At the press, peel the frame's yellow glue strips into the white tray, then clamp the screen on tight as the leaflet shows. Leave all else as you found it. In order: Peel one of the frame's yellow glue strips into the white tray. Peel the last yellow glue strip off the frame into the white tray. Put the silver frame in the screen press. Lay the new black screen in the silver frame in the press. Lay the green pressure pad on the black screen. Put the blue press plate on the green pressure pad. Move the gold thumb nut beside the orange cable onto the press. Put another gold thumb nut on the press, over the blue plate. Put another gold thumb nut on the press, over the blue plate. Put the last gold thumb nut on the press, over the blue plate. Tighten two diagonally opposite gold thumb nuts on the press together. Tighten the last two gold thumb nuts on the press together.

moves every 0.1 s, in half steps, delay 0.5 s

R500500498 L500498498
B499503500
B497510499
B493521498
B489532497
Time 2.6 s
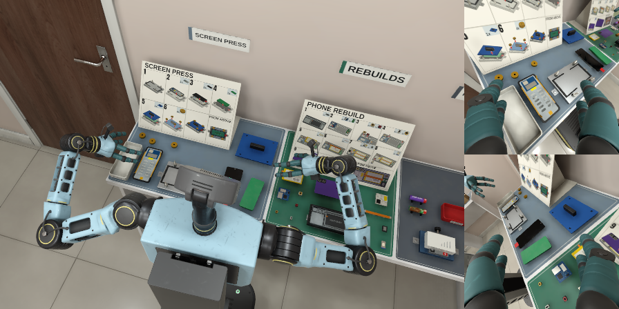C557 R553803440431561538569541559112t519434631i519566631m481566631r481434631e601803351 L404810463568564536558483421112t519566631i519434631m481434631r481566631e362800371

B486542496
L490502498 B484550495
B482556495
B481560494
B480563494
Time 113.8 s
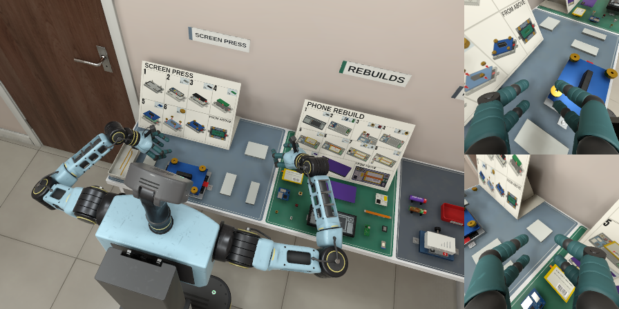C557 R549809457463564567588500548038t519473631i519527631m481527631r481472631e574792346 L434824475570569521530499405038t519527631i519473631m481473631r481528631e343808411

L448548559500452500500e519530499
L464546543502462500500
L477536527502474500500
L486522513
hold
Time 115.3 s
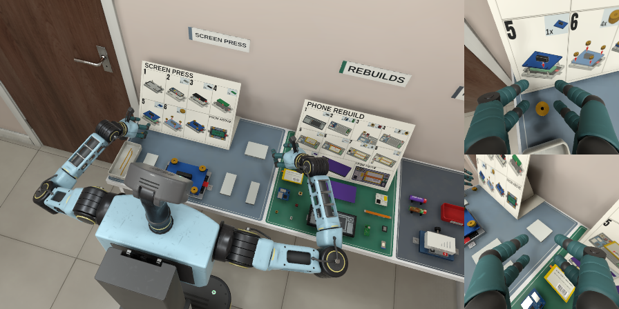C557 R549809457463564567588500548038t519473631i519527631m481527631r481472631e574792346 L407835507538568563585500448038t519527631i519473631m481473631r481528631e344811409

hold
hold
hold
Lt500494500i500506500m500506500r500494500
Lt500499500i500502500m500502500r500498500
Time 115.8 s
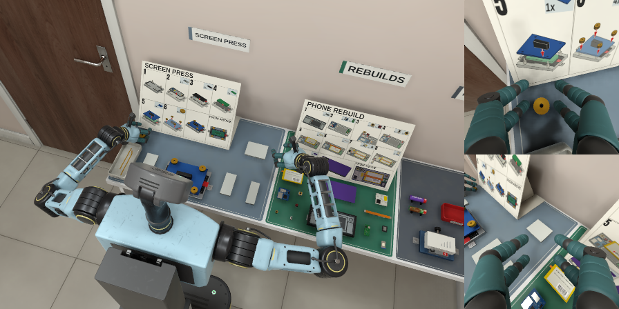C557 R549809457463564567588500548038t519473631i519527631m481527631r481472631e574792346 L407843506539568563585499448038t519527631i519473631m481473631r481528631e345814407

Lt500495499i500508498m500507499r500493499
Lt500495500i500505500m500505500r500495500
Lt500495500
Lt500496501i500503501m500504501r500496501
Lt500496500i500503500m500504500r500496500
Lt500498499i500504499m500504499r500496499
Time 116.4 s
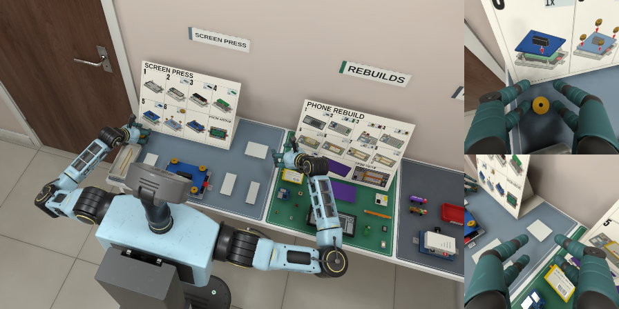C557 R549809457463564567588500548038t519473631i519527631m481527631r481472631e574792346 L407844506538568563585500448032t519524631i519476631m481476631r481525631e345814407

Lt500496498i500508497m500509497r500491497
Lt500494497i500511495m500513495r500487495
Lt500495498i500509496
hold
L499494498i500502500m500511496
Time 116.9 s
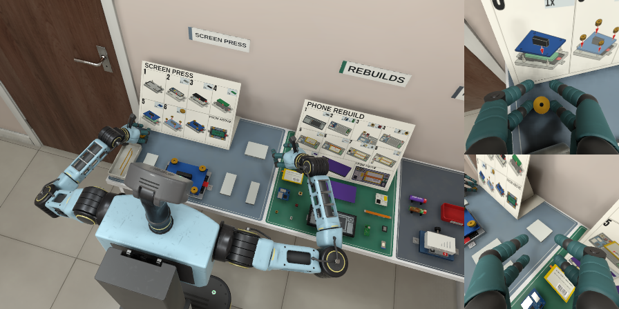C557 R549809457463564567588500548038t519473631i519527631m481527631r481472631e574792346 L407843506538568563586500448021t519518631i519482631m481480631r481520632e345814407

L499472498
L501444496501502502500
L506416485501508502500e488474515
L514404470500516500500
L527416443500530500500
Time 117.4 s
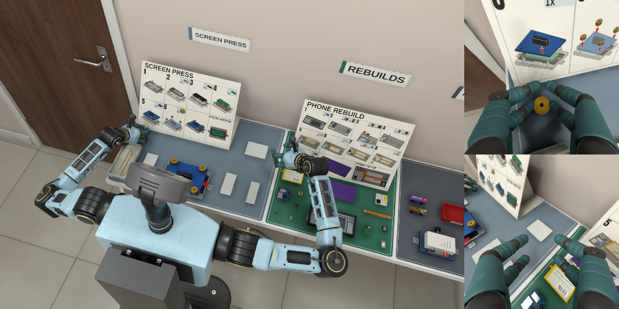C557 R549809457463564567588500548038t519473631i519527631m481527631r481472631e574792346 L407844506538568563586500448004t519512628i519492627m481481631r481519631e345814407

L539440419500544500500
L552466393500558500500e472474472
L559482379498568500500e479486470
L562490369498572500500
L565494366498576500500
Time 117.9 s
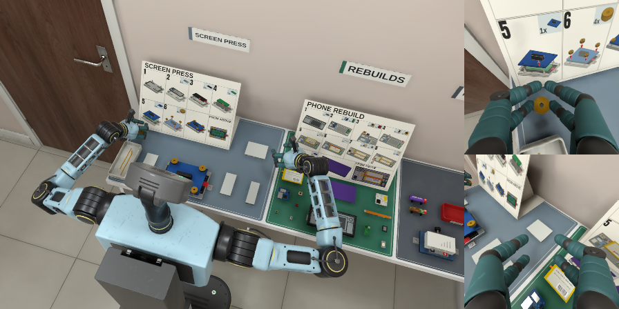C557 R549809457463564567588500548038t519473631i519527631m481527631r481472631e574792346 L408832504540568562584501445003t519512628i519493627m481481631r481519631e343810409

L565494366500576498500
L565494366499576498500
L562496367499574498500
L559500373498574500500
L551516387498568500500
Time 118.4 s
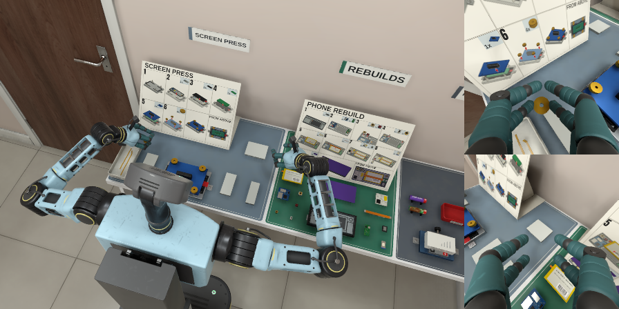C557 R549809457463564567588500548038t519473631i519527631m481527631r481472631e574792346 L419824483560568542556501417003t519512628i519493627m481481631r481519631e337805404

L541532409498562500500
L529542433498550500500
L518542455498538500500
L508528475500522498500
L503514488
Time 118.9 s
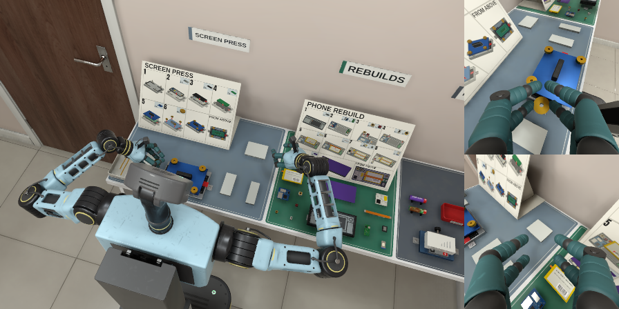C557 R549809457463564567588500548038t519473631i519527631m481527631r481472631e574792346 L432823457573568509512501401003t519512628i519493627m481481631r481519631e337804403

hold
hold
L499500498
hold
hold
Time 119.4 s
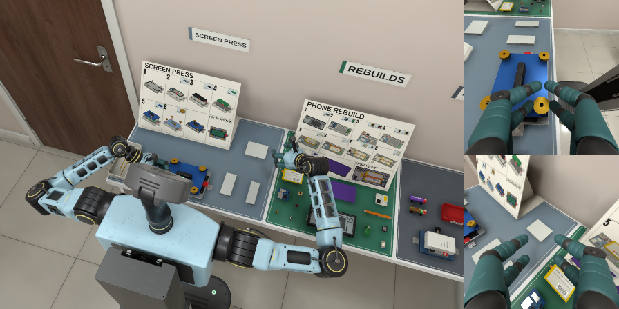C557 R549809457463564567588500548038t519473631i519527631m481527631r481472631e574792346 L439831441570568480473500404003t519512628i519493627m481481631r481519631e340808407

L500500498
L500504498
L500506498
L499510498
L499512498
L499512498
L499512498
L499510498
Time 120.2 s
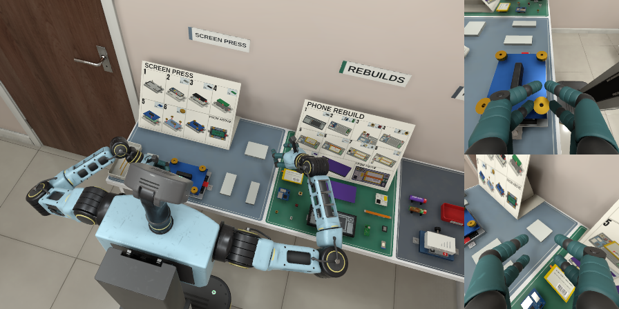C557 R549809457463564567588500548038t519473631i519527631m481527631r481472631e574792346 L439831440571568480472500404003t519512628i519493627m481481631r481519631e340808406

hold
hold
hold
Rt500506500i500490500m500490500r500511500 Lt500501501i500498501m500510497r500491497
Lt500507502i500491502m500503499r500498499
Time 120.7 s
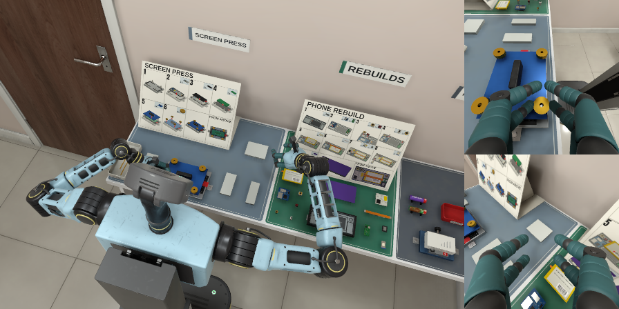C557 R549809457463564567588500548038t519473631i519527631m481527631r481472631e574792346 L440834440571568480472500404003t519512628i519493627m481481631r481519631e340809406

Rt500506500i500495500m500495500r500505500 Lt500513502i500483503m500495500r500506500
Rt500506500i500496500m500495500r500504500 Lt500514502i500482503m500492500r500508500
Rt500504499i500496499m500495499r500504499 Lm500492500r500509500
Rt500506498i500490497m500490497r500510497 Lr500505500
Rt500503499i500497499m500497499r500503499 Lm500498500
Rt500500501i500501501m500502501r500499501
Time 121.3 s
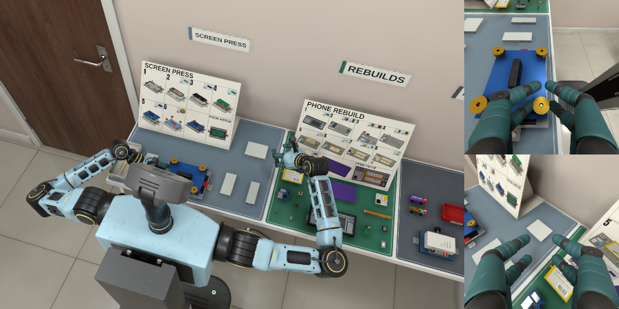C557 R549809457463564567588500548028t519477631i519521631m481522631r481479631e574792346 L439835440571568480472500404006t519513629i519491628m481481631r481519631e340809406

hold
Rt500499501m500503501r500497501
L498486500500500502500
L498464500
R486502499495494497500 L499450498501492513500
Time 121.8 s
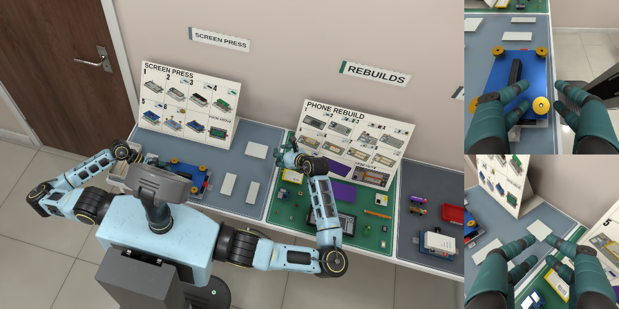C557 R549809457463564567588500548013t519484630i519513629m481513630r481487630e574792346 L439835440571568480472500404037t519527631i519474631m481472631r481527631e340809405

R463508499486486490500 L499448496506476526500e504476534
R430516501475474483500 L500458494506458549500e516478558
R400522504465464477500 L499468496506438567500e557498593
R377526504458454469500 L500474498500424581500e602506629
R367528505458450463500 L501478502493414585500e629482650
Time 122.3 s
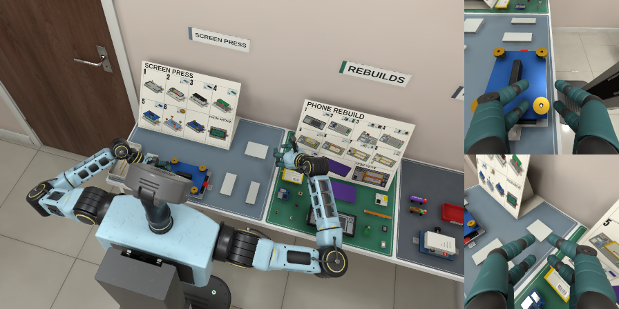C557 R549809457463564567588500548017t519483631i519516631m481517631r481483631e574792346 L439833440570568480472500404038t519527631i519473631m481472631r481527631e340808406

R363530505459448457500 L501480504487406575500e620448638
R361530502462448453500 L499488504483396558500e585422604
R358528499467448450500e418478644 L496494501485386535500e543412567
R356530497472448449500e415454633 L494502499489372518500e512410542
R356532497478444455500e417438617 L494506499494364507500e498418524
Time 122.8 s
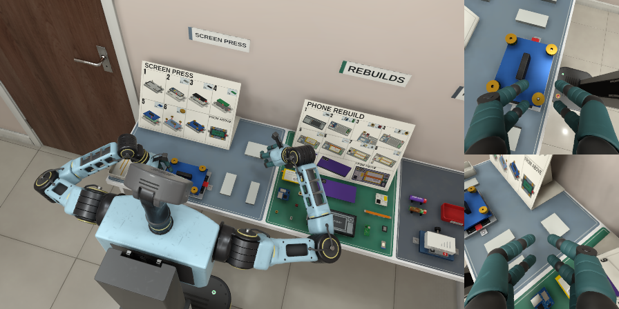C557 R534813457461579547577500564017t519483631i519517631m481517631r481483631e571797362 L439825440544590499503497400038t519527631i519473631m481472631r481527631e347806421

R362534498487440464500e415436600 L496508499498358501500e494434515
R371534496492436475500e418446578 L498508500498358500500
R384532495498438485500e420462562 L500506498498358500500
R402530496500440492500 L500506498498358500500
R423532495501440496500 L500508498498358500500
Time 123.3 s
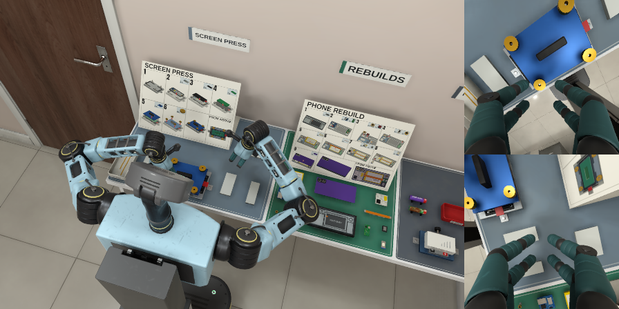C557 R506820457480597511548500588017t519483631i519517631m481517631r481483631e557795393 L438824441504600504572500431038t519527631i519473631m481472631r481527631e364792442

R450536496500438498500 L500508498498356500500
R474542498500436500500 L500508498498356500500
R490542498500438500500 L500508498499356498500
R499538498500444500500 L500508498500358498500
R500528498502458500500 L500508500500362498500
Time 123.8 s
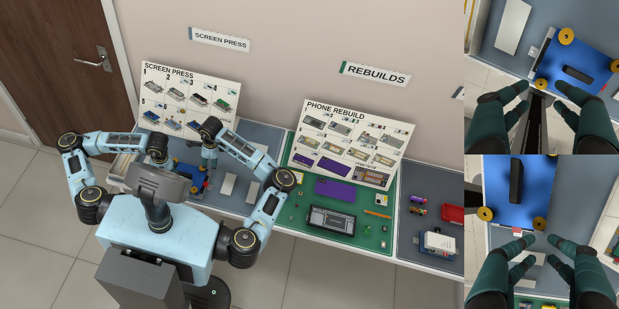C557 R480827457499600500505500600017t519483631i519517631m481517631r481483631e539785410 L438825441499600503597500526038t519527631i519473631m481472631r481527631e364785444

R500516498501476502500 L499508498500366498500
L499512498500380498500
R501500496 L500516498500396498500
R501498496500500500500 L500524498500412500500
L500534498502422500500
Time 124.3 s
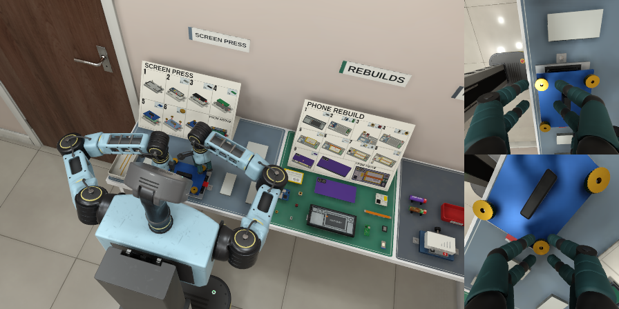C557 R473836457501600500461501592017t519483631i519517631m481517631r481483631e534786412 L437827441498600500526500597038t519527631i519473631m481472631r481527631e364787443

L500540498502432500500
L500538498502440500500
L500528498500456500500
L501516496
L501506496500490500500
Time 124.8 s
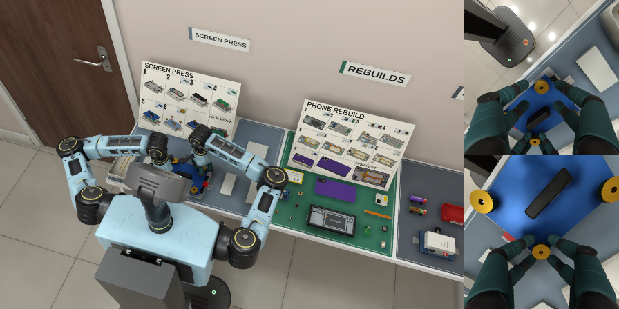C557 R473838457500600500452500588017t519483631i519517631m481517631r481483631e535787412 L437830441500600499445500584038t519527631i519473631m481472631r481527631e363790442

hold
hold
L500498498
hold
hold
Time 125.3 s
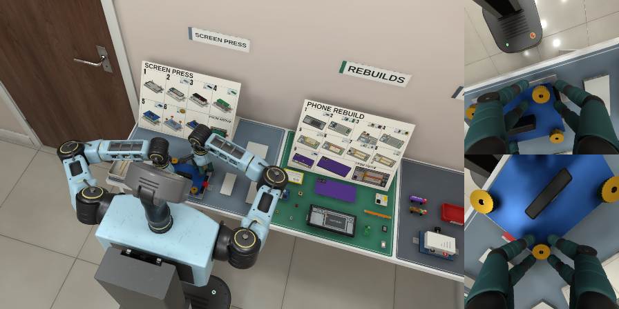C557 R473838457500600500452500588017t519483631i519517631m481517631r481483631e535787412 L437837441499600499417500556038t519527631i519473631m481472631r481527631e362793440

hold
R502498499 L502498499
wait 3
Rt500506500i500495500m500495500r500505500 L501500496t500495500i500505500m500504500r500496500
R501500496
Rt500506500i500495500m500495500 L501500496500502498500t500495500m500504500
Rt500506500i500495500m500495500r500505500 Lt500495500i500505500m500504500r500496500
R500500498500502500500t500506500i500495500m500495500r500505500 Lt500495500i500504500m500504500r500496500
Rt500506500i500495500m500495500r500505500 Lt500495500i500504500m500504500
Ri500495500m500495500r500505500 Lt500495500i500504500m500504500r500496500
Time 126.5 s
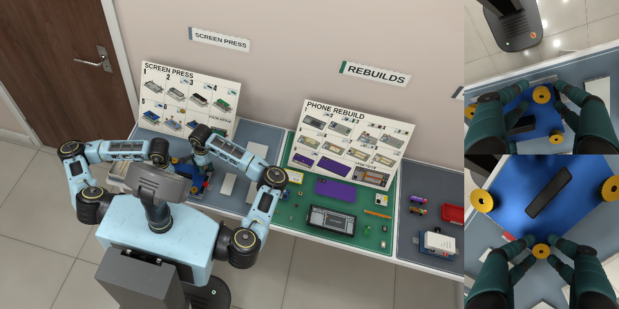C557 R473837457500600500452500588016t519484631i519516631m481516631r481484631e535787412 L437838441499600499416500555037t519526631i519474631m481473631r481527631e362794440

Rt500502499i500498499m500498499r500501499 L500498498502502500500t500495500i500504500m500504500
R500500498500502500500t500506497i500492496m500492496r500508496 Lt500495500i500504500m500504500r500496500
Rt500510494i500485492m500486492r500515492 Lt500495500i500504500m500504500
Rt500513493i500481489m500482490r500519490 L500500498500502500500t500495500i500504500m500504500r500497500
R500498498t500513493i500481490m500483491 Lt500495500i500504500m500504500r500496500
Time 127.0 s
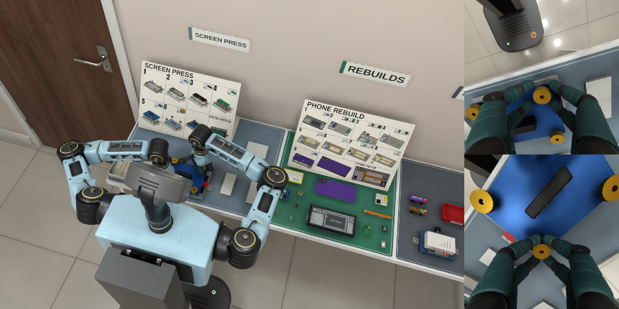C557 R473838457500600500452500588000t519493632i519509631m481509631r481490631e535787412 L437838441500600500417501556021t519518631i519481631m481479631r481521630e362794440

R500498498500502500500 Lt500495500i500504501m500501501
Lt500495500i500504501m500498501r500497501
L500498498500502500500i500505500r500497500
R500498498502506500500 L500498498500506500500t500497500i500506500m500498500r500496501
R500498498502526500500 L500498498500526500500r500495500
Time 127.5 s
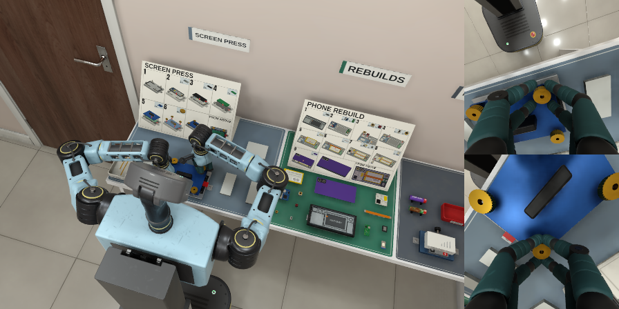C557 R473838457500600500453500588000t519496630i519507631m481506630r481494630e535787412 L438838441500600500418500557009t519511631i519486631m481484631r481517630e362794440

R500498498500554500500 L500500498500554500500t500498499i500505499e501488504
R500498498500590500500 L500500498500590500500r500495500
R500498498500616500500 L500500498500616500500r500495500
R500498498500634500500 L500498498500634500500t500496498i500507497m500505498r500496498
R500498498500640500500e495520497 L502498499500640500500t500491496i500514493m500513495r500489494
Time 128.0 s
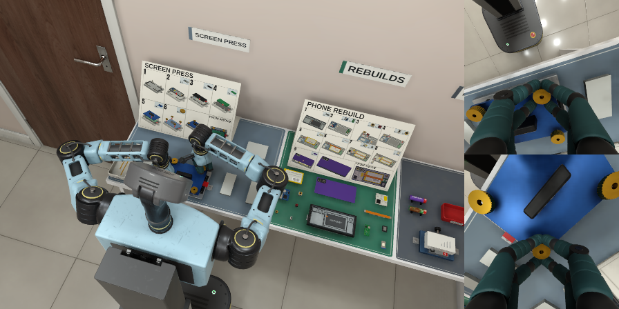C557 R473838457500600500454500589000t519496630i519507630m481505630r481494630e535787412 L437838441500600500418500557000t519506632i519491632m481484631r481513631e362794440

R501498496500644500500 L502498499500642500500t500487493i500521489m500519492r500483490
R501498496500644500500 L502498499500644500500t499486493i500522488m500517492r500483490
R499498498502644500500 L501498496500644500500m500512494r500486492
R500496498502642500500 L501498496500644498500
R500496498500642500500e491522496 L501498496500642498500
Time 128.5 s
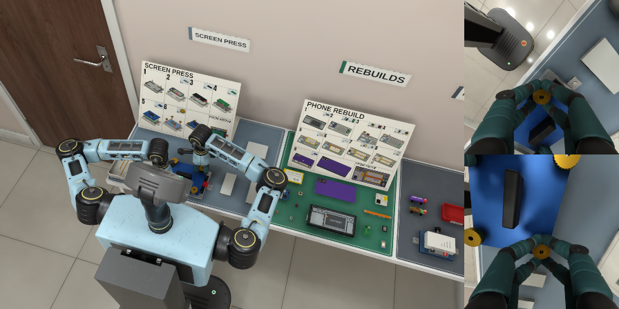C557 R473838457500600500516500599000t519496630i519507630m481505630r481494630e535789411 L437838441500600500468500595000t519506631i519493632m481484631r481508632e362791441

R500498498500644500500e492512498 L501498496500644498500
R500498498500644500500e496502501 L501498496500644500500
R500498498500644498500 L500498498500644500500
R500496498500642500500e498500501 L500498498500642500500
R500496498500644500500e500496502 L500498498500642498500
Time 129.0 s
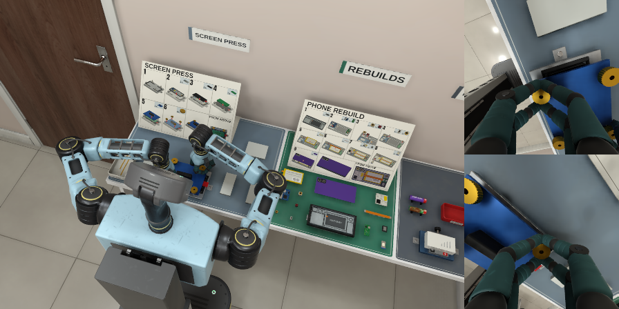C557 R473838457500600500593500537000t519496630i519507630m481505630r481494630e534793410 L437838441500600500565501576000t519504631i519493632m481492628r481504629e362789442

R500498498500644500500 L500498498500644498500
R500498498500644500500 L500496498500644498500
R500498498500644500500e498498501 L500498498500644500500e501484504
R500496498500642500500 L500498498500644500500
R500496498500642500500 L500496498500642500500
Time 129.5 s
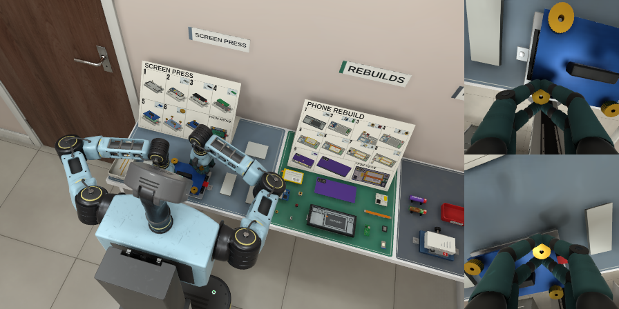C557 R473838457500600500585500447000t519496630i519507630m481506630r481494630e533795410 L438838441500600500600500492000t519504631i519493632m481492628r481504629e362787442

R500498498500642500500e500496502 L500498498500642500500
R500498498500644500500 L500498498500642500500
R500496498500644500500 L502498499500644500500
R500496498500644500500 L502496499500644500500
R500496498500636500500 L502496499500636500500
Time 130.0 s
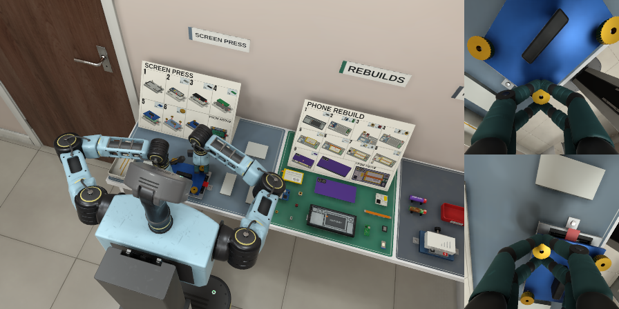C557 R473838457500600500487500401000t519496630i519507630m481506630r481494630e533795410 L437838441500600500534500406000t519504631i519493632m481492628r481504629e361785442

R500498498500598500500 L502496499500598500500
Lm500511495r500486492
hold
hold
hold
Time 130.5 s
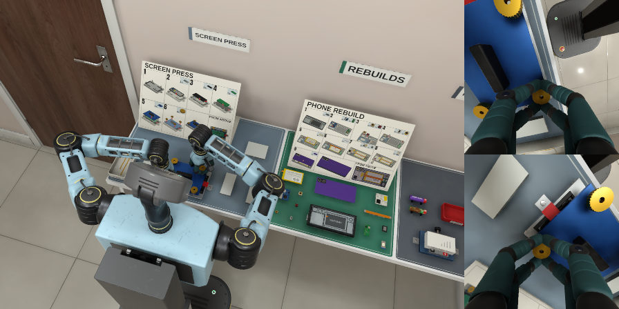C557 R473838457500600500408500461000t519496630i519507630m481505630r481494630e532796410 L437838441500600500436500423000t519504631i519493632m481493628r481504629e361783443

hold
Rt499510495i500484492m500486493r500514493 Lt500492495i500517490m500510495r500488493
R501496496502494500500t499502498i500493496m500495497r500505497 L500498498500494500500t500500499i500507496m500503499r500496498
R501496496502470500500t499493500i500504499m500505500r500495500 L500498498500470500500t500509501i500495499m500496502r500507501
R500498498500440500500t499490500i500508500m500509501r500491501 L501498496500442500500t499512501i500490500m500493503r500510502
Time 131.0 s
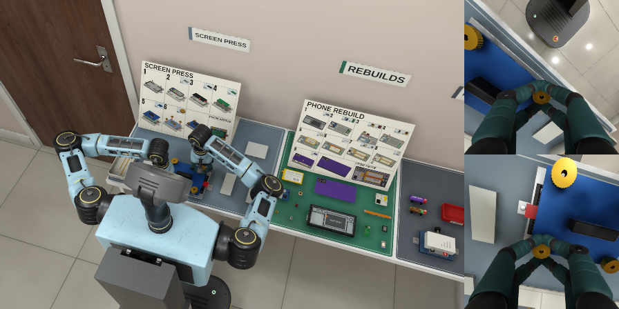C557 R473838457500600500400500503000t519496630i519507630m481505630r481494630e531798410 L437838441500600500410500456000t519502630i519495631m481493628r481504629e361783443

R500498498500406500500t500491501i500507501 L501496496502406500500t499512502i500488501r500511502
R500498498500380500500t500493501i500506501m500507501r500493501 L501498496500380500500t499509501i500489501r500510502e502500500
R503498497500364500500t500498501i500503501m500503501r500497501 L500500498500364500500t500503501i500496501r500505501
R503498497500358500500r500499500 L500500498500360500500t501500500r500501500
R502498499500358500500t500501500 L500500498500358500500t500498500i500502500r500498500
R500498498500358500500r500501500 L500498498500358500500
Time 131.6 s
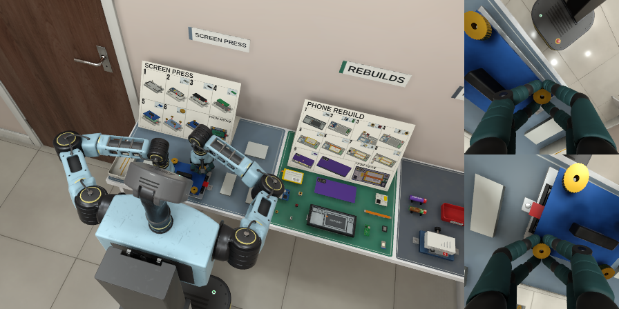C557 R473838457500600500401500483006t518489630i519511630m481510630r481489630e532797410 L438838441500600500421500439004t519511631i519491630m481489630r481510630e361783443

R500500498500358500500 L500498498500356500500
R500500498500356500500 L500498498500356500500
R500498498500356500500 L501500496500356500500
R501498496500356500500 L501498496500358502500
R501498496500358500500 L500498498500358502500e504504501
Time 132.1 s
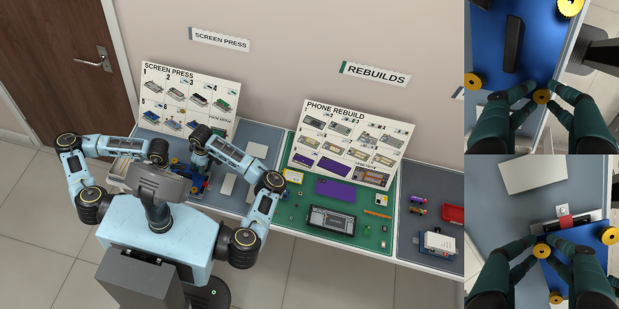C557 R473838457500600500459500409014t519485631i519515631m481515631r481485631e534793411 L437838441500600500506500400014t519515631i519485631m481486631r481516631e361784442

R500498498500358500500 L500498498500358502500
R500498498500358500500 L500500498502356500500
R500498498500356500500 L501500496502356500500
R500500498500356500500 L500500498502356500500
R500498498500356500500 L500498498500358500500
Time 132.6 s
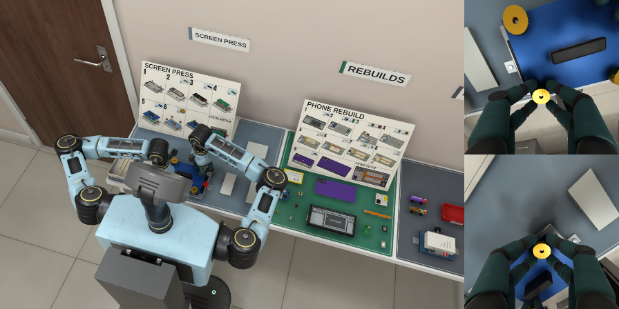C557 R473838457500600500558500419014t519485631i519515631m481515631r481486631e535788411 L437838441500600500589500455013t518514631i519485631m481486631r481514631e361787442

R500498498500358502500 L500498498500358500500
R501500496500358502500 L500498498500358500500
R502498499500358502500 L501500496500356500500e504508499
R502498499500356500500 L500500498500356500500
R502498499500356500500 L500500498500356500500
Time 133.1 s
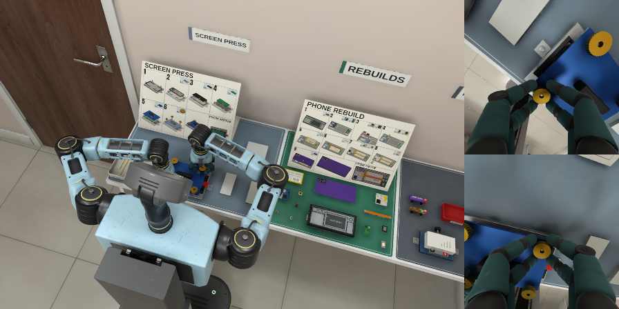C557 R473838457501600500600499509014t519485631i519515631m481515631r481486631e535785412 L437838441500600500584500554013t518514631i519485631m481486631r481514631e361788442

R500500498500356500500 L500498498500356500500
R500498498500358500500 L502498499500358500500
R500498498500364500500 L500498498500364500500
R501500496500404500500 L500500498500404500500
R501500496500448500500 L500500498500448500500
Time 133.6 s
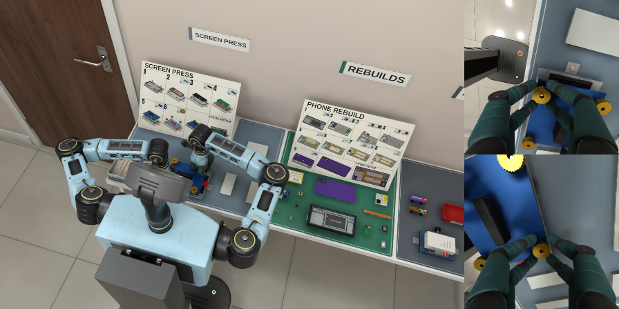C557 R473838457500600500543500590014t519485631i519515631m481515631r481486631e535783412 L437838441500600500496500600013t518514631i519485631m481486631r481514631e361790441

hold
hold
hold
L500498498500500500500
Rt500505500i500495500m500495500r500505500 Lt500494500i500506500m500505500r500494500
